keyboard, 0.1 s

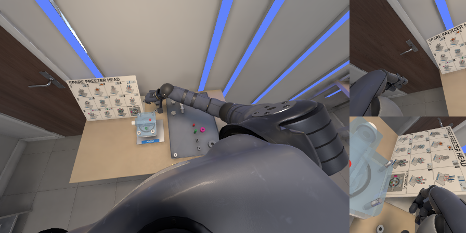R -139 645 429, 2 98 22, -98 -2 18, 18, tips 17 24 106, 17 71 108, 6 43 74, -10 40 66, -22 39 60. L -568 255 39, 0 100 0, 48 0 -88, 96, tips 15 12 123, 21 -106 124, 4 -106 125, -13 -107 122, -28 -104 102. Base. Head -29 62. Camera 791, 0 89 46, 100 0 0

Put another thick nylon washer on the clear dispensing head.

R> a3 f19 w8 k2
